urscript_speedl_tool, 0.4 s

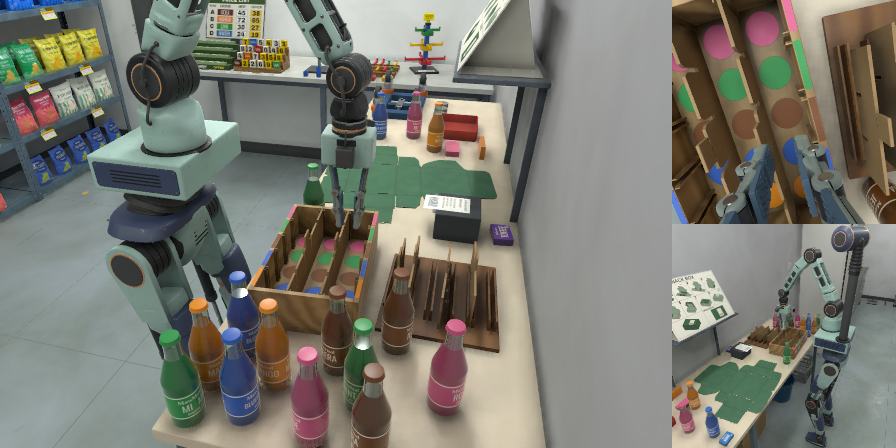R 24 481 829, 0 100 0, 98 0 -20, 22. Base. Camera 655, 0 52 86, 100 0 0

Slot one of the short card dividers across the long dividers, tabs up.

speedl(in_tool([-0.039, 0.195, -0.005, 0.00, -0.02, 0.10]), a=5)
rq_move(214)
set_base([0.000, 0.000, 0.000])
